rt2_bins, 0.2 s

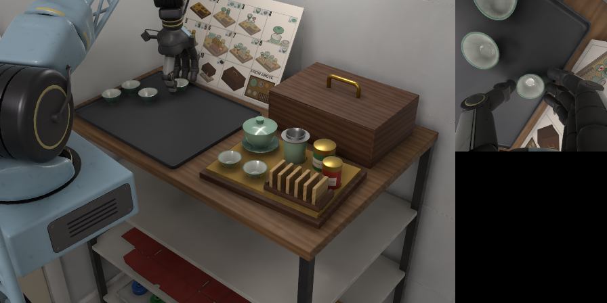R 757 525 45, 4 2 -100, 89 45 5, 59, tips 0 -42 176, 30 40 178, 0 40 178, -30 40 178. Base. Camera -198 -745 838, 56 62 -56, 73 -68 -3

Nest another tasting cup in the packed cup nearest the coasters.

0 128 128 128 128 128 128 190 128 129 127 128 128 127 128 128 127 128 128 127 128 128 128
